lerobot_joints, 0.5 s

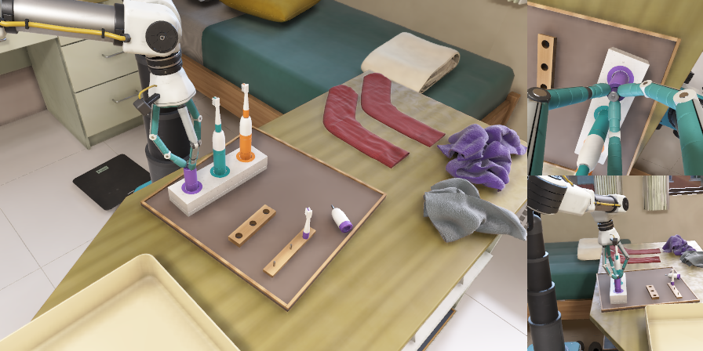R joints 60 59 -88 119 -123 71 74, 384 -187 117, 14 4 -99, -98 16 -14, 11, tips 0 -13 199, 9 5 198, -11 6 199. Torso joints 533. Camera 961 -552 690, -52 53 -67, 69 73 4
{"j1.pos": 59.8, "j2.pos": 58.6, "j3.pos": -88.3, "j4.pos": 118.7, "j5.pos": -122.8, "j6.pos": 71.5, "j7.pos": 74.1, "grip.pos": 6, "thumb_x.pos": 0.0, "thumb_y.pos": -12.8, "thumb_z.pos": 198.8, "index_x.pos": 8.7, "index_y.pos": 5.2, "index_z.pos": 198.1, "middle_x.pos": -11.1, "middle_y.pos": 5.7, "middle_z.pos": 198.8, "t1.pos": 532.8}

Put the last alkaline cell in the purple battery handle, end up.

{"j1.pos": 65.8, "j2.pos": 60.1, "j3.pos": -84.7, "j4.pos": 123.5, "j5.pos": -115.6, "j6.pos": 78.3, "j7.pos": 74.3, "grip.pos": 20, "thumb_x.pos": 0.0, "thumb_y.pos": -26.6, "thumb_z.pos": 198.7, "index_x.pos": 22.4, "index_y.pos": 13.3, "index_z.pos": 199.1, "middle_x.pos": -22.3, "middle_y.pos": 12.7, "middle_z.pos": 198.8, "t1.pos": 532.9}
